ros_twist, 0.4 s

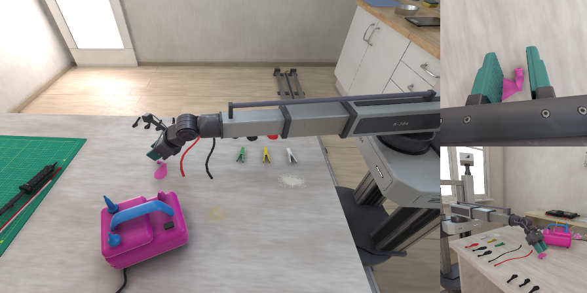R 903 86 63, 73 -7 -68, -10 -100 0, 30. Base. Camera 628 609 617, 6 -71 -70, -100 -6 -2

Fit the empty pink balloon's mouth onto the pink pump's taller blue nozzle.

twist: {linear: {x: 0.000, y: 0.000, z: -0.062}, angular: {x: 0.00, y: 0.00, z: 0.00}}
gripper: {position: 0.030}
cmd_vel: {linear: {x: 0.000, y: 0.000}, angular: {z: 0.000}}
